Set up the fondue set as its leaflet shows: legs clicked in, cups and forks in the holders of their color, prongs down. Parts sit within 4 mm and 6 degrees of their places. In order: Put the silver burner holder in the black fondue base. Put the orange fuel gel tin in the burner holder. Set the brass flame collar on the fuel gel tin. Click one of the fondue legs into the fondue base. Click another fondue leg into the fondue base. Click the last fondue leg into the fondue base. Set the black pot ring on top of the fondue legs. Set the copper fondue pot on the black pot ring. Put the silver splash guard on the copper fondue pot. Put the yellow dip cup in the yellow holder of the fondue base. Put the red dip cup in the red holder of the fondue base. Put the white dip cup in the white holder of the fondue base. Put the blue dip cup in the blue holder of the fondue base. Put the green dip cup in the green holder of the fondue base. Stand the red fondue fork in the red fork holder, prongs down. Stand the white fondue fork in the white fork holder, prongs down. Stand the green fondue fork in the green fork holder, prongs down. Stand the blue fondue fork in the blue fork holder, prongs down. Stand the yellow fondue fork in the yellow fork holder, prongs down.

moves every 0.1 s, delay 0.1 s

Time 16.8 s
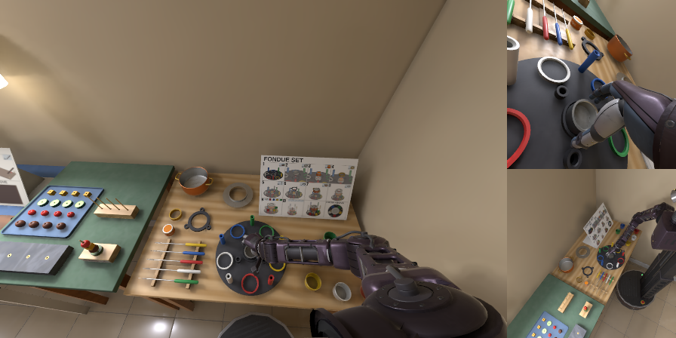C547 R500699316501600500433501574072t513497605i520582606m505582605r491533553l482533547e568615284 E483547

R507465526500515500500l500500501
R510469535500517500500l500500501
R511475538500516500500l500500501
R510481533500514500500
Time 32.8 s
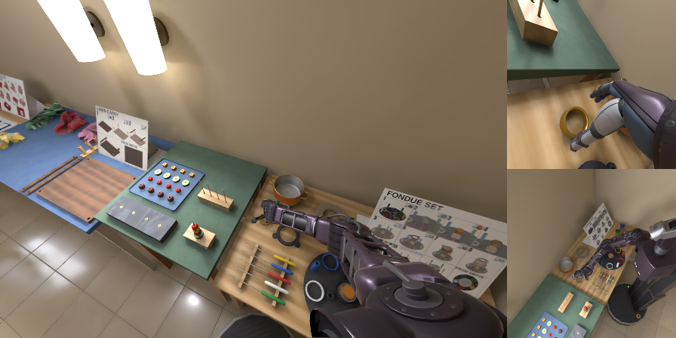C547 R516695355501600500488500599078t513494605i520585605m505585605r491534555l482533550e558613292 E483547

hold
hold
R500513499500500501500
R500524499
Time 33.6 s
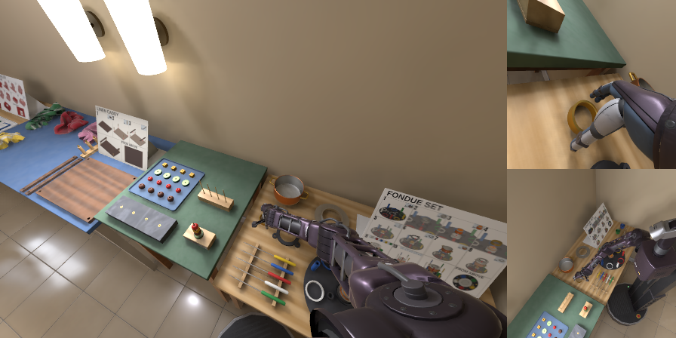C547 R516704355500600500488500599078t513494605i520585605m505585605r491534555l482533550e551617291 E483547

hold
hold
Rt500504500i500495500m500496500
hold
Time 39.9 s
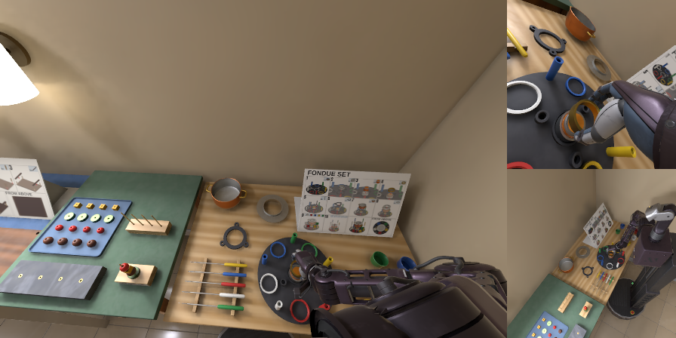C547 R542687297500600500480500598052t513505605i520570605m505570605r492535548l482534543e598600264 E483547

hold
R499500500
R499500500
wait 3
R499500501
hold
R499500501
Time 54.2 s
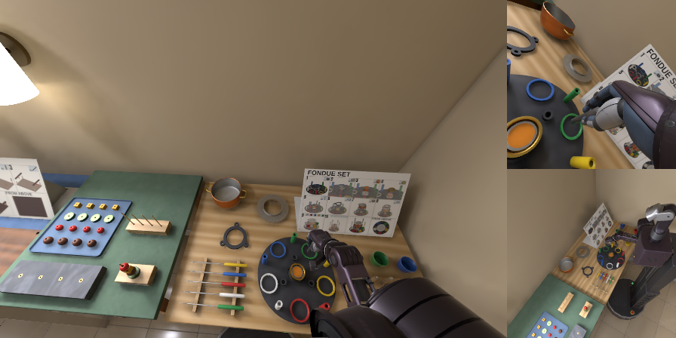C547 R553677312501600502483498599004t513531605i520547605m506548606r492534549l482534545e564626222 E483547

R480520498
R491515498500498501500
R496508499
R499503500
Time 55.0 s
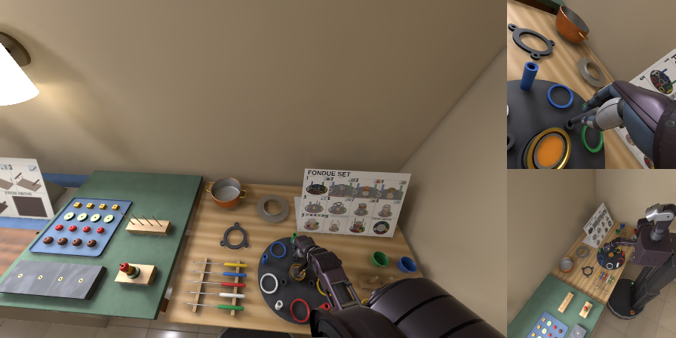C547 R544686311500600503480497598004t513531605i520547605m506548606r492534549l482534545e562627224 E483547

R500516500e504500507
R500512501e507499506
R499507500
hold
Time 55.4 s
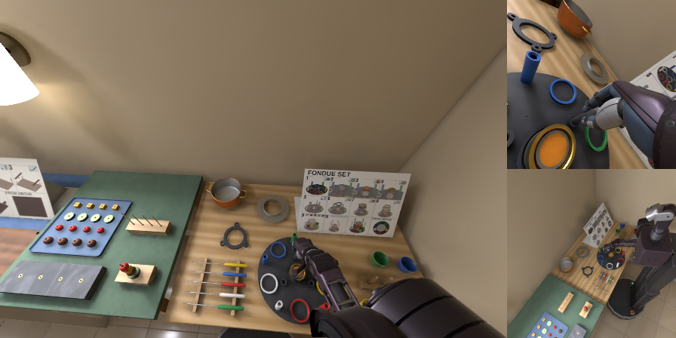C547 R544691311502600502480499598004t513531605i520547605m506548606r492534549l482534545e563627225 E483547

hold
hold
R499502500t502514495i498494498m499492496r500501499
R500505500t503520492i498491497m499489495l500501499
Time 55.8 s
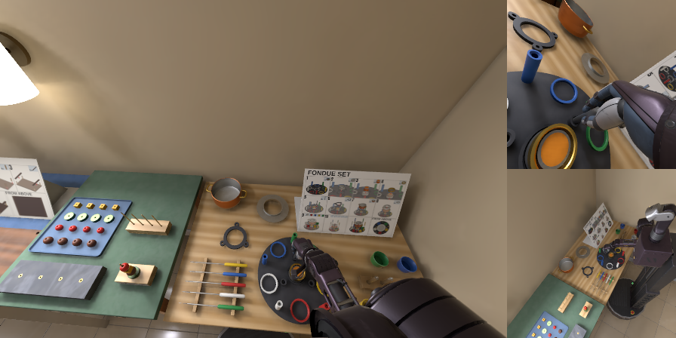C547 R544692311502600502480499598004t513531605i520547605m506548606r492534549l482534545e563627226 E483547

R499507499t503521492
R500509498i498490497r499501498l500501498
R500510498
R500511498
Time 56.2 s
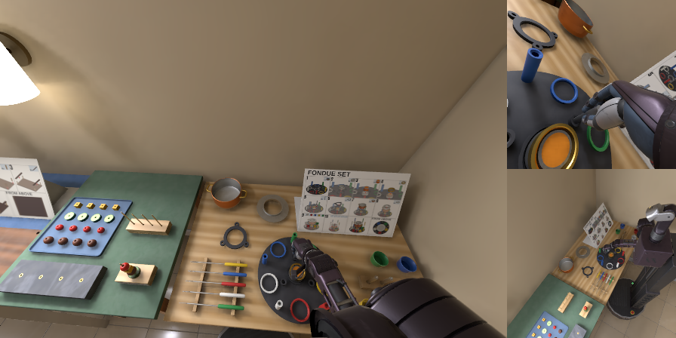C547 R544692311502600503480498598002t513532605i521546606m505548606r492535548l482535544e563627227 E483547

R500510499
hold
R500506500
R500503500
R499500500
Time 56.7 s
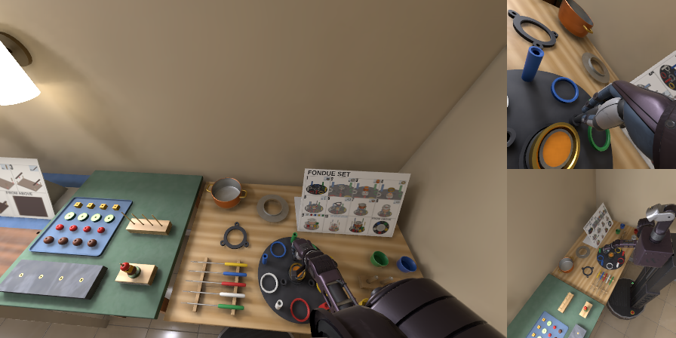C547 R544693311502600503480497598002t514532605i521546606m505548605r491536547l482535543e563627227 E483547

R499497501
R499495501
R499494501
R499494501
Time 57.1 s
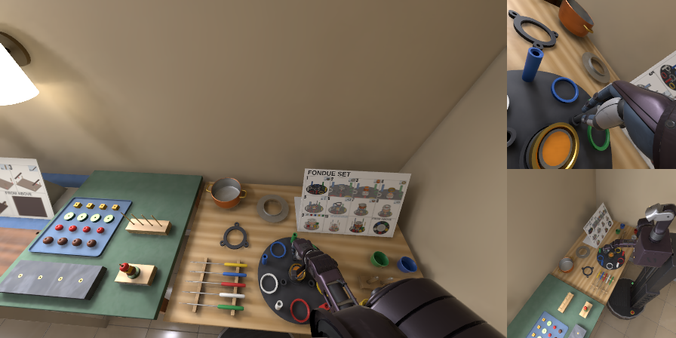C547 R544692310502600502480499598002t514533605i521547606m505548606r491536547l482535543e563627226 E483547

Rt501518492i496489495
hold
hold
Rt500510497i499494498m500495497
Rt500501500i501500500m501500500
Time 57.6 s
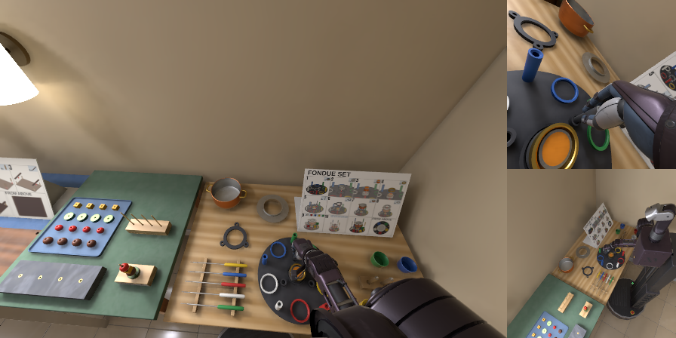C547 R544692310502600501480499598002t514532605i520547606m505548606r491536547l482535543e563627225 E483547

Rt500498500i501502500m500502500
Rt500497499i500505500m500505500
Rt500492499i500511499m499510499r500500501l500500501
Rt499487499i499513499m500512499r500499504l500498504
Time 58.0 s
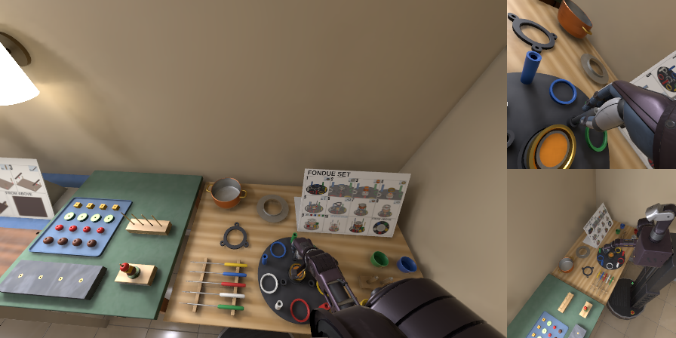C547 R544691311502600502480498598009t514528605i521550606m505551606r491536547l482535543e563627226 E483547

Rt499489499i499509499m500508499r500499503l500499503
Rt499495500r500499505l501498504
Ri499500500l500500502
Rm500499500r500500503l500500502
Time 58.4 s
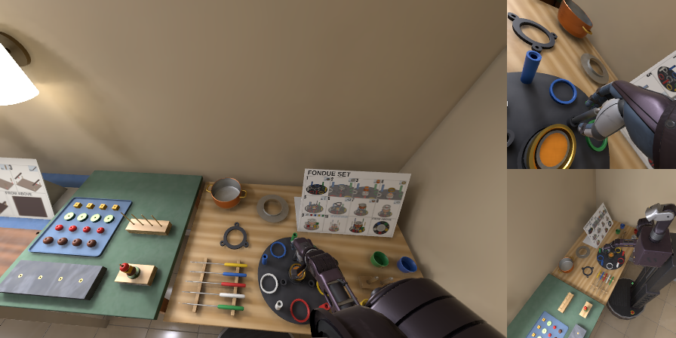C547 R544691311502600502480499598030t513518604i520560605m505560605r491535552l482533547e563627226 E483547

Rt500501500l500500501
Rr500500502l501500501
R499494500
R499483500l501500501
R499473500r500499501
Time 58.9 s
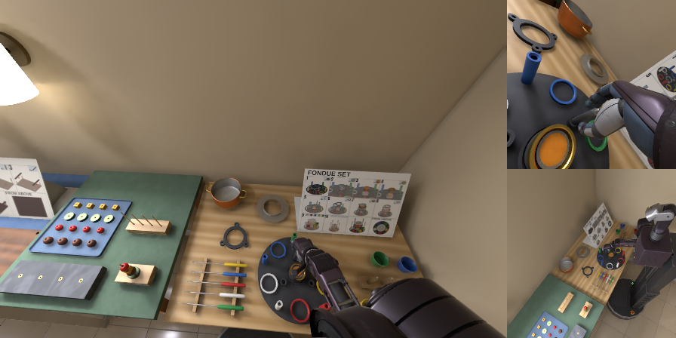C547 R544691311502600502480499598028t513519604i520560605m505560605r491535554l482533549e563627225 E483547

R499469500
R503467499l500499501
R511463497
R524464494
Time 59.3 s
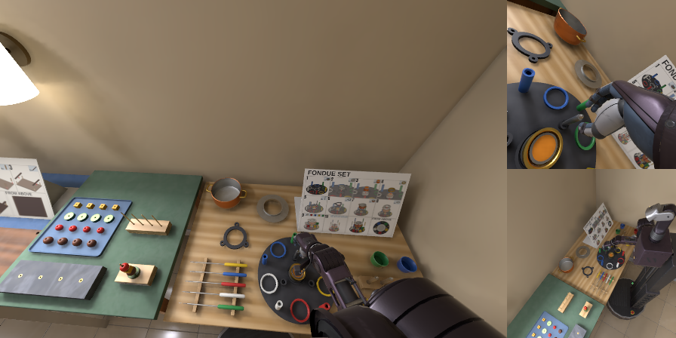C547 R545678310502600502480499598028t513519604i520560605m505559605r491534556l482533550e566625223 E483547

R539469489499500501500
R551478485
R556485483
R557492483
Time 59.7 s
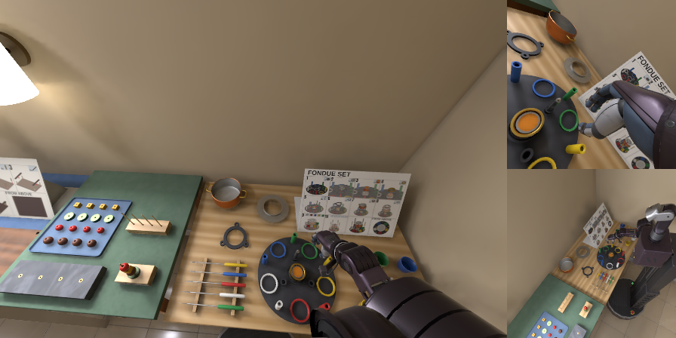C547 R560667306501600501480499598028t513519604i520560605m505559605r491534556l482532550e579616219 E483547

R559495482
R559497483
R559498483499500500500e529458495
R559500483e518469495
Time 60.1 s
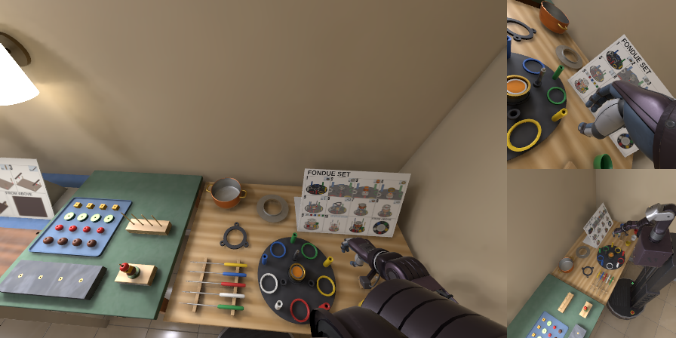C547 R583665299501600501480499598028t513519604i520560605m505559605r491534556l482532550e594599214 E483547

R559501483e507484494
R559504483e497500494
R557509484e488518499
R548517486500500501500e485527506
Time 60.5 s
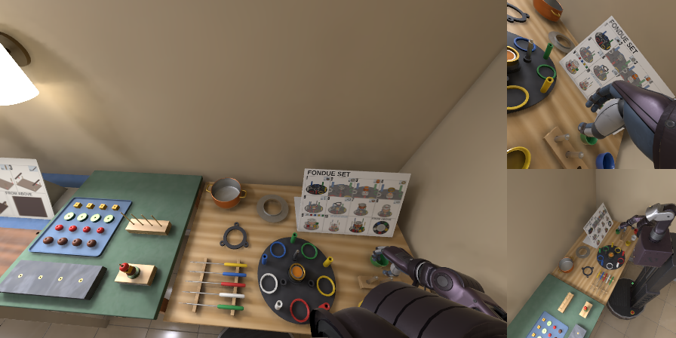C547 R607666291501600500480500598028t513519604i520560605m505559605r491534556l482532550e598592212 E483547

R536525489
R523527493499500500500
R511523497
R503515499
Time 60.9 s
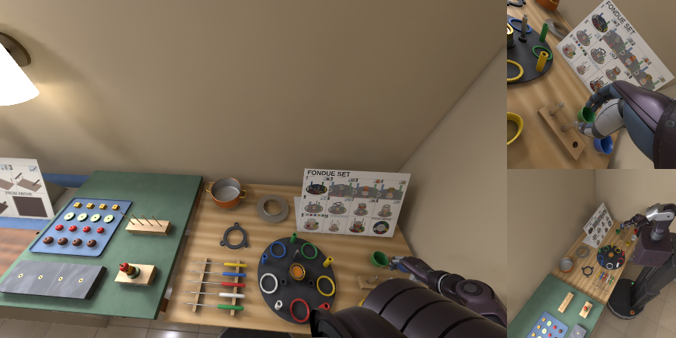C547 R620675287499600500480500598028t513519604i520560605m505559605r491534556l482532550e594601216 E483547

R499507500
hold
hold
hold
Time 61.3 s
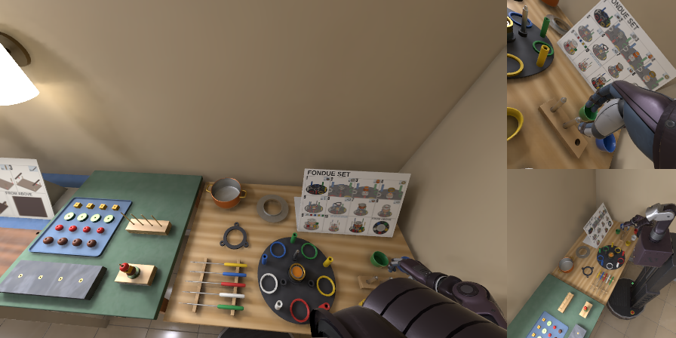C547 R621677287500600500480500598028t513519604i520560605m505559605r491534556l482532550e593603218 E483547

R499513501
R498526502
R498533502
R498529501
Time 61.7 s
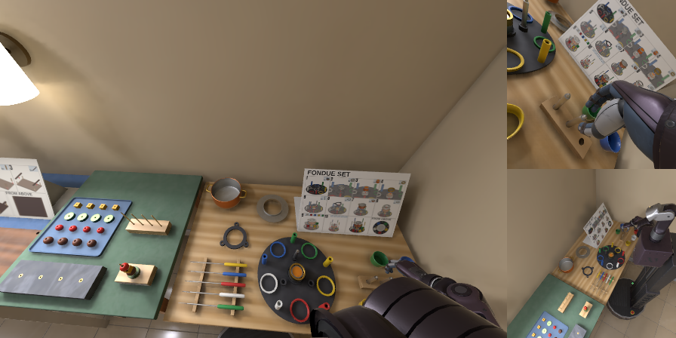C547 R621682287500600500480500598028t513519604i520560605m505559605r491534556l482532550e592606221 E483547

R499523500
R498518500
R498510501
hold
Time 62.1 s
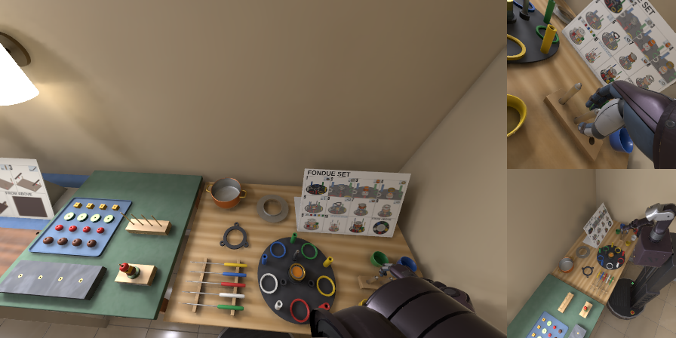C547 R621692287500600500480500598028t513519604i520560605m505559605r491534556l482532550e588612227 E483547

hold
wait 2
R500499500t500505500i500496500m500495500
R500498500
R500498500i500496500
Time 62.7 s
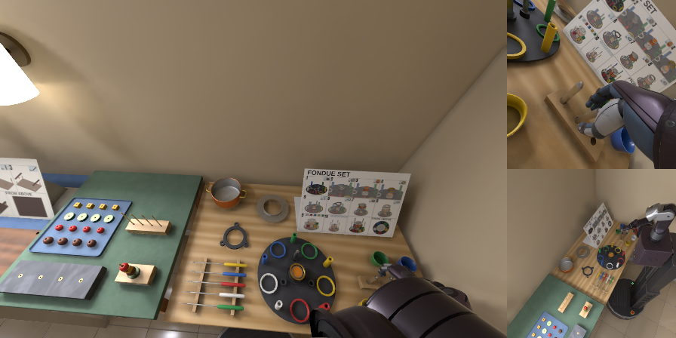C547 R621693287500600500480500598027t513519604i520559605m505559605r491534556l482532550e588612227 E483547

Rt500504500i500496500m500495500
Rt500504500i500496500m500495500
Ri500496500
Rt499504500i500495500m500495500
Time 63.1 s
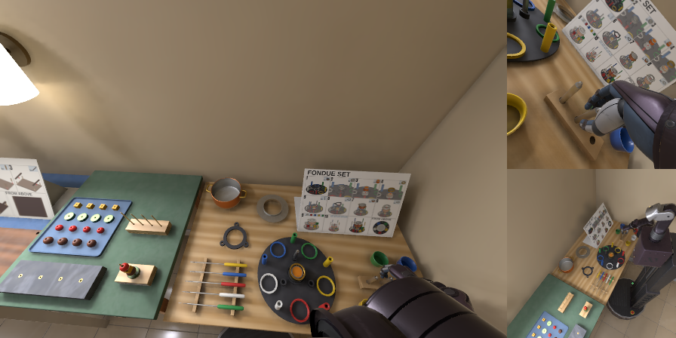C547 R621693287500600500480500598017t513524604i520555605m505553605r491534556l482532550e588612227 E483547

Rt499504500i500495500m500495500
Rt500504500i500495500m500495500
Rt500501500i500495500m500499500
Rt500499500i500495500
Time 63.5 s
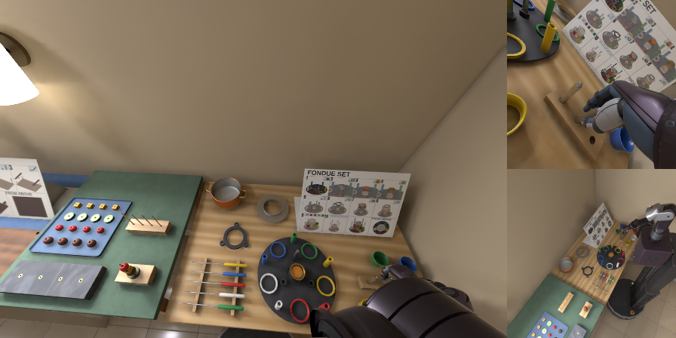C547 R621693287500600500480500598007t513528605i520549605m505547606r491534556l482532550e588612227 E483547

Rt500505498i500499499m500497498
Rt501508498i500499499r500500498l501501498
Ri500500499m500497499l501500498
Rr500500497
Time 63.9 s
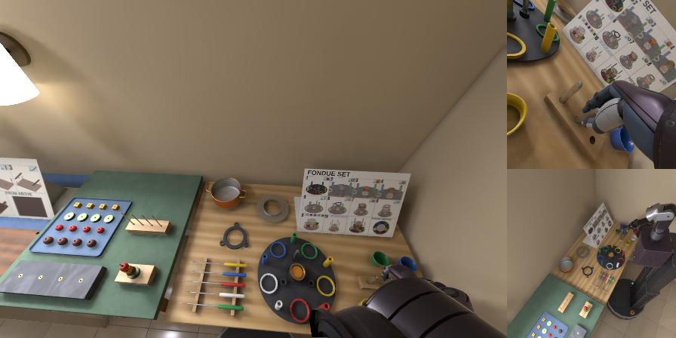C547 R621693287500600500480500598006t513529604i520547605m505547605r491534555l482533550e588612227 E483547

R499493501t500505499i499497499l500500498
R499482501m500496499r500500498
R498468501
R496456500m500496498r500501498l500501499
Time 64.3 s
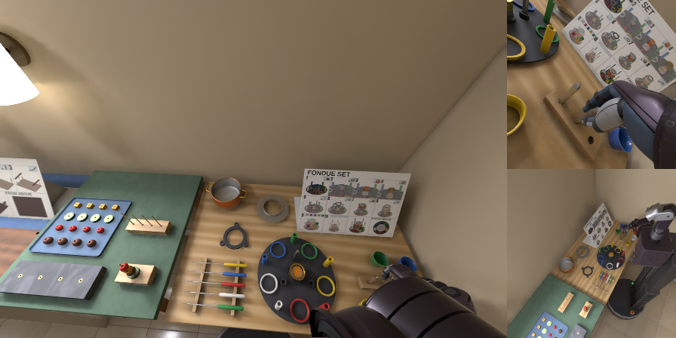C547 R621690287500600500480500598005t513529605i520548605m505547606r491533552l482533547e589611225 E483547

R491449500t500507498l500501499
R482446501l500501499
R470451501t500508498r500501498l500501499e500480471
R458461501l500500499e483500473
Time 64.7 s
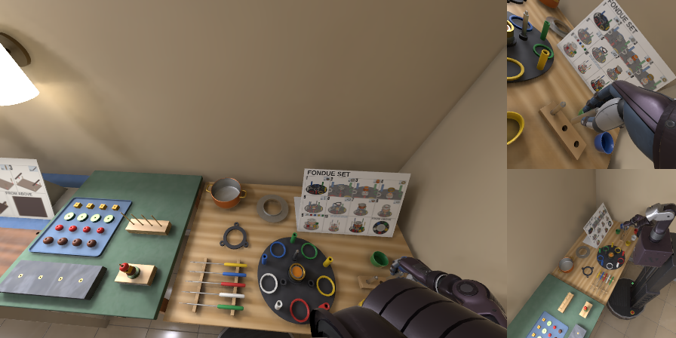C547 R618672287501600500480500598005t513529605i520547605m505547605r491534551l482534546e593600214 E483547

R448476501501499500500i499497499e469519478
R442490501501497500500e467523484
R438501502500494500500
R438507502500491501500
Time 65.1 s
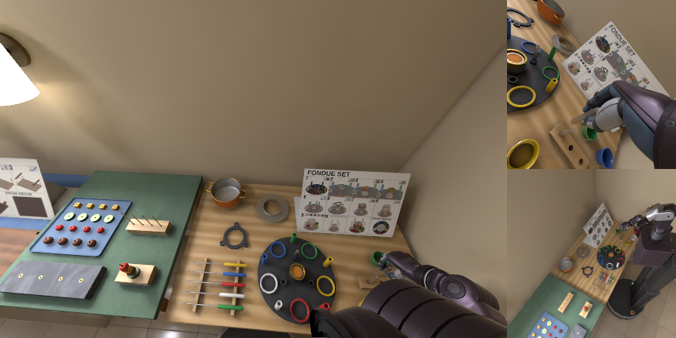C547 R600661288501600501478500598005t513530605i520548605m505547606r492535549l482534545e584603205 E483547

R438510502501489501500
R438512501501488501500
R438513501500487500500e479516500
R439513501500487500500e480516503
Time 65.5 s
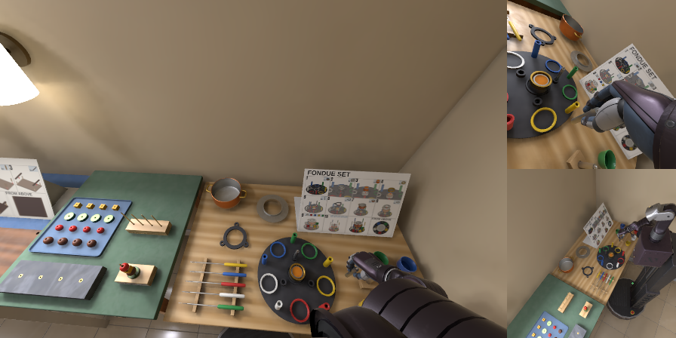C547 R580664288500600501468499595005t513530605i520548605m505547606r492535549l482534545e576608202 E483547

R439514501501487501500e484514504
R439516501501488501500e491511507
R440518501500488501500e493511510
R442521501500488500500e495511514
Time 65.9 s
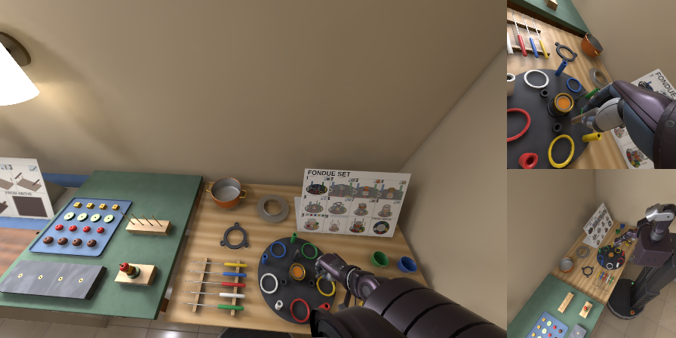C547 R557670288500600502452498588005t513530605i520548605m505547605r492535549l482534545e570614204 E483547

R448524501500488500500e495512516
R457526501501490501500
R471524500501492501500
R484520500500494501500
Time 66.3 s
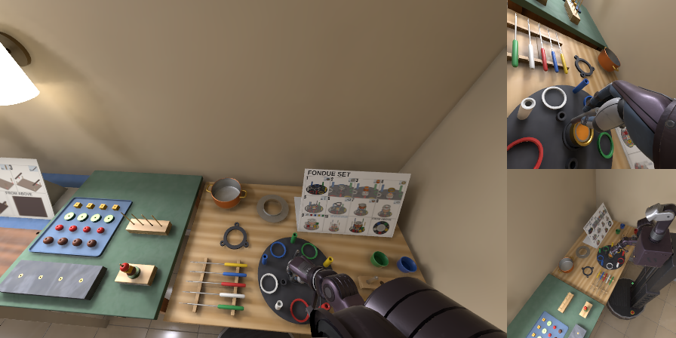C547 R536678289500600502439498579005t513530605i520548605m505547605r492535549l482534545e567619210 E483547

R493513500
R497507500
hold
hold
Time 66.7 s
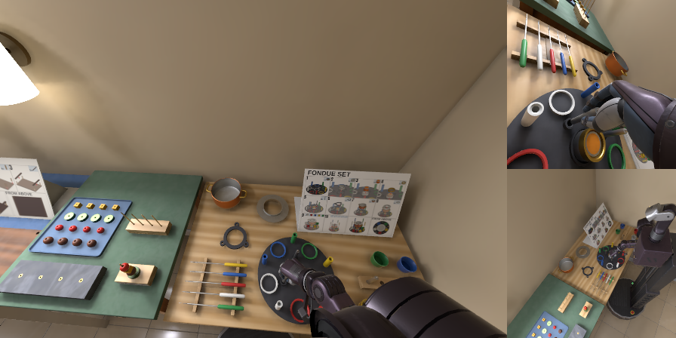C547 R530685289499600503434497575005t513530605i520548605m505547605r492535549l482534545e566620212 E483547

hold
R499507501500500499500
R499515501500500498500
R499517501
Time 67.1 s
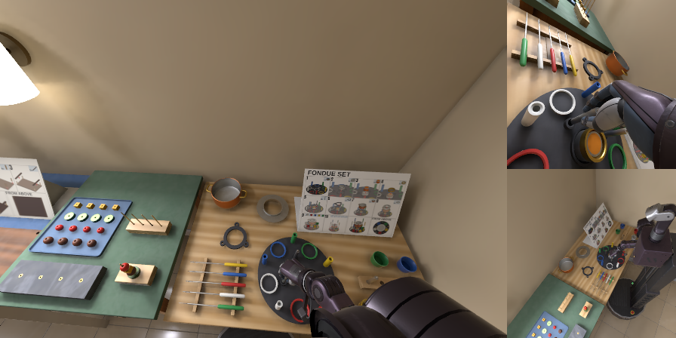C547 R530687289499600503434498575005t513530605i520548605m505547606r492535549l482534545e566621213 E483547

R499513500
hold
R499502500
hold
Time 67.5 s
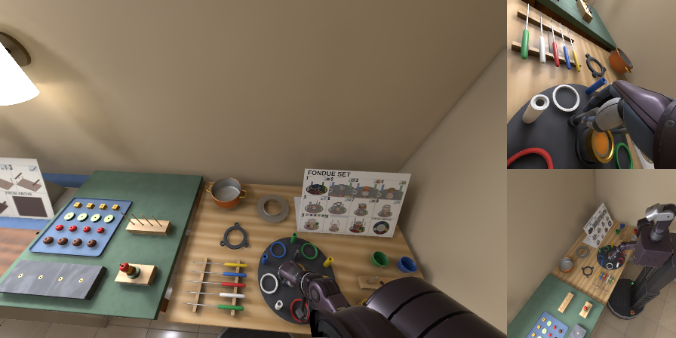C547 R530692289500600503434498575005t513530605i520548605m505547605r492535549l482534545e565622214 E483547

hold
R499503500t500512496i499495498m500494498
R499505500t501517493i499492497m499491496r500501499l501501499
R500507500t501518493i499491497
R500509499500500499500r500501498l500501498
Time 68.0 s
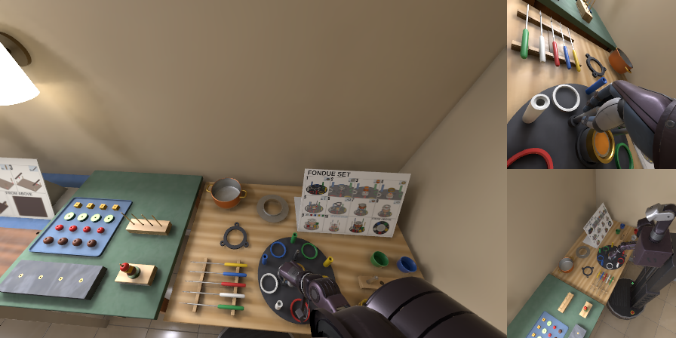C547 R530692289500600503434498575003t513531604i520547605m505547605r492535549l482534545e565622215 E483547

R500510499
R500510499t502515494
hold
hold
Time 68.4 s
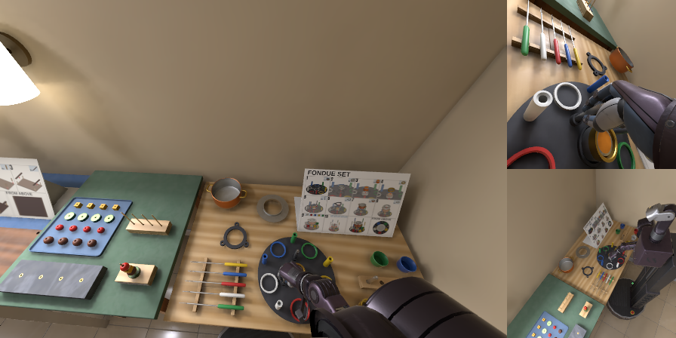C547 R530694289501600503434498575000t512534603i522548606m504543604r492536547l481535543e565622215 E483547

R499503500
R499500500
R498497501
R498495501
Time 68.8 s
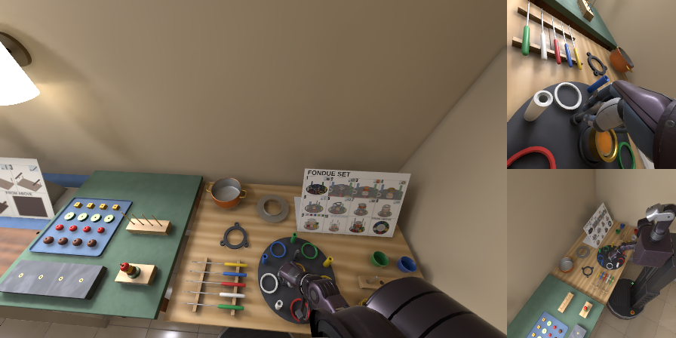C547 R530694289501600503434498575000t512534603i522548606m504543604r492536547l481535543e565622215 E483547

R498493501t502514494i496490496m500494497
R499493500
hold
R499498501
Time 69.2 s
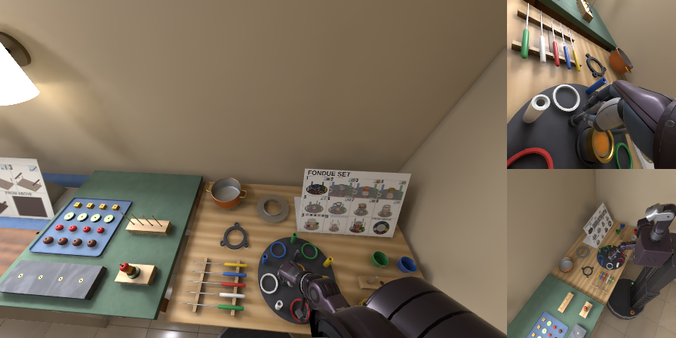C547 R530691289501600503434498575000t512535603i521549606m504543604r492536547l481535543e565622214 E483547

hold
hold
hold
R499494500
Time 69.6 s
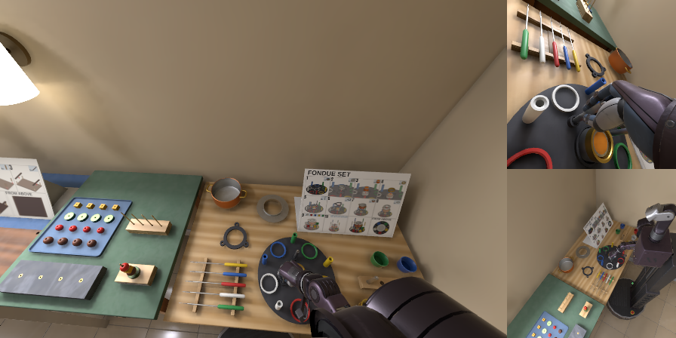C547 R530691289501600503434498575000t512535603i521549606m504543604r492536547l481535543e565622214 E483547

R499487500
R499485500
R499489500
R499494500
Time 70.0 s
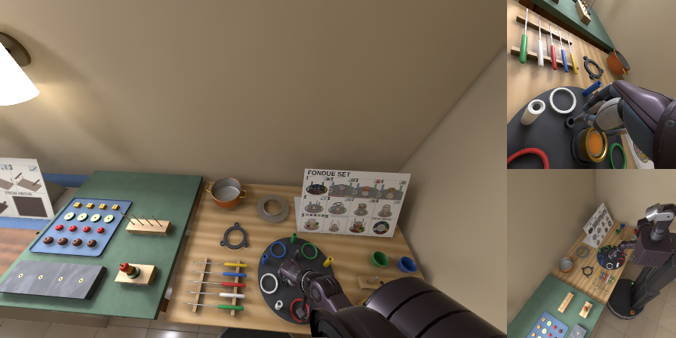C547 R530688289501600503434498575000t512535603i521549606m504542604r492536547l481535543e565621213 E483547

hold
hold
hold
R498502502503500499500
R498505502505500499500
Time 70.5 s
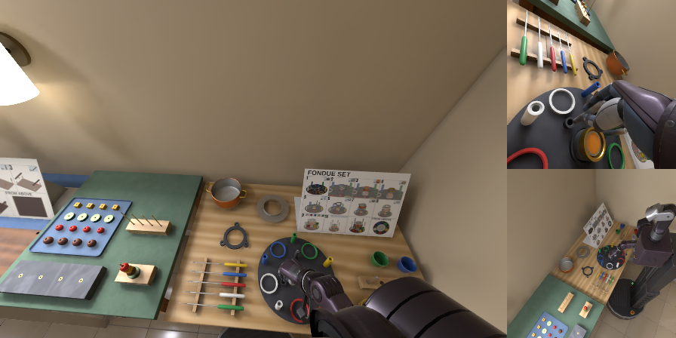C547 R530686289501600503434498575000t512535603i521549606m504542604r492536547l481535543e566621212 E483547

R498508502505500499500e503499501
R498510501e507500505
R499511501
R499509501
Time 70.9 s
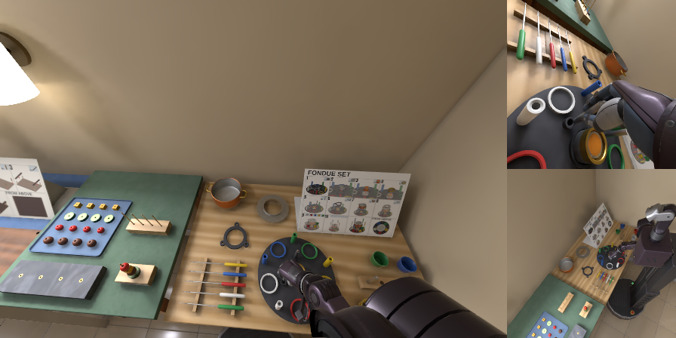C547 R530689290502600508434495575000t512535603i521549606m504542604r492536547l481535543e566621213 E483547

R499505501
R499503500
Rt501513495
hold
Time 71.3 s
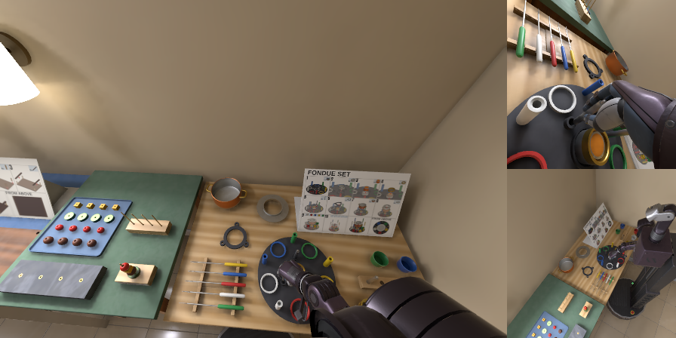C547 R530691290502600509434495575000t512535603i521549606m504542604r492536547l481535543e567621214 E483547

hold
R499496500
R499490500
R499487501
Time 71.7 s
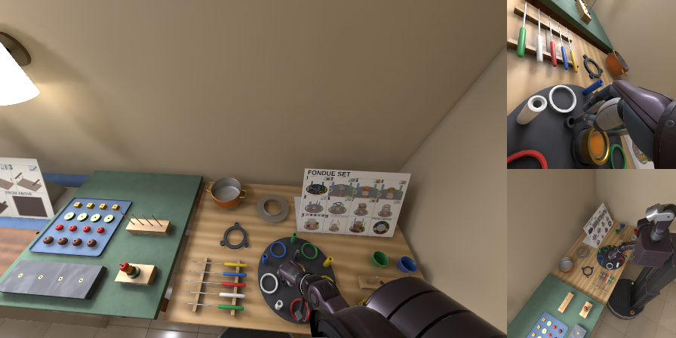C547 R530690290502600508434495575000t512535603i521549606m504542604r492536547l481535543e567621214 E483547

R499488500
R499493500
hold
hold
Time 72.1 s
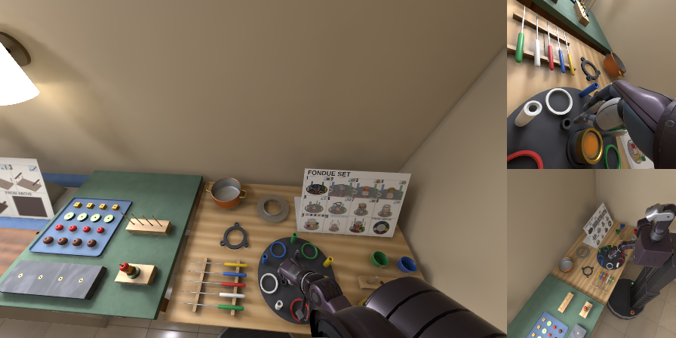C547 R530686290502600508434495575000t512535603i521549606m504542604r492536547l481535543e567620212 E483547

R498502501503500497500
R497504502504500495500e493501497
R496507501504500495500e495502500
R497510502503500497500e500502504
R498511501e501502504
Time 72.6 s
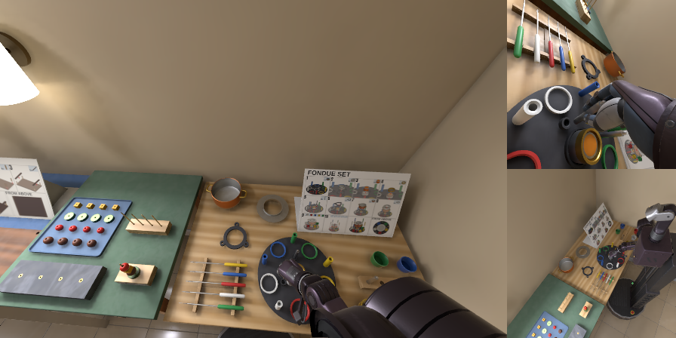C547 R529687290506599512433495575000t512535603i521549606m504542604r492536547l481535543e565621212 E483547

R499510501e500501504
Re500501502
hold
hold
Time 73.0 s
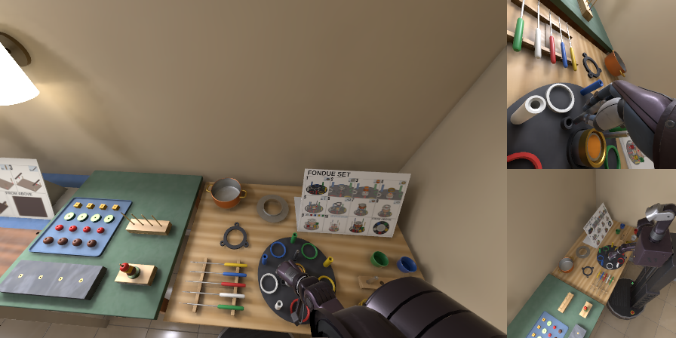C547 R529691291508599514433494574000t512535603i521549606m504542604r492536547l481535543e565621213 E483547

R500502500
hold
R500499500t500513495m501495498
R500492500
